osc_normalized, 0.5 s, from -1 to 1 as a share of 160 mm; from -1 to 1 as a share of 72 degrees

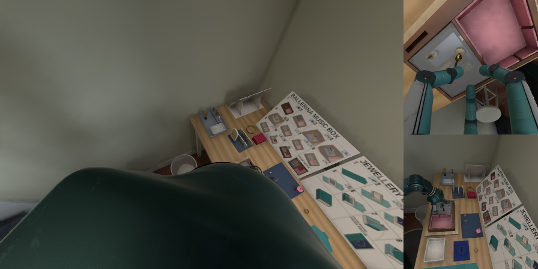R 306 -115 861, 0 0 -100, -97 24 0, 34, tips 0 -23 151, 23 13 153, -23 13 152. Base. Camera 88 30 1607, 43 22 -88, 45 -89 0

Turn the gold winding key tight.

[0.093, -0.071, 0.001, 0.000, 0.000, 0.000, 0.49, 0.000, -0.022, 0.006, 0.000, 0.000, 0.000, 0.000, 0.000, 0.000, 0.000, 0.000, 0.000]
